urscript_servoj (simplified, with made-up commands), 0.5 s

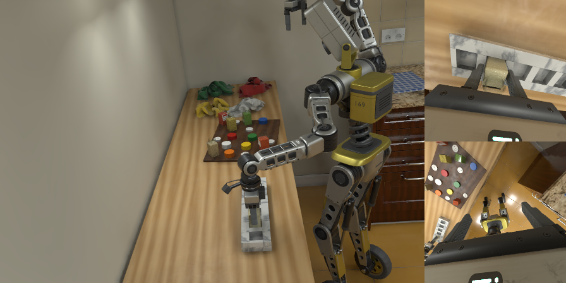R joints 155 9 -124 54 151 -115 39, 391 -103 518, 0 0 -100, 0 -100 0, 110. L joints 98 135 -97 71 -95 88 -20, -37 713 72, -1 0 -100, 69 -72 0, 50. Torso joints 472. Base. Camera -892 1531 974, 70 -56 -45, -67 -74 -13
right: servoj([2.7003, 0.1631, -2.1683, 0.9441, 2.6394, -2.0102, 0.6779])
right: rq_move(0)
left: servoj([1.7103, 2.3563, -1.6845, 1.2324, -1.6618, 1.5311, -0.3506])
left: rq_move(138)
set_torso([0.472])
set_base([0.000, 0.000, 0.0000])

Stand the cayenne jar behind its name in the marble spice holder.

left: servoj([1.6125, 2.3637, -1.5477, 1.2593, -1.6164, 1.6085, -0.3481])
left: rq_move(112)
set_base([0.000, 0.000, -0.0001])
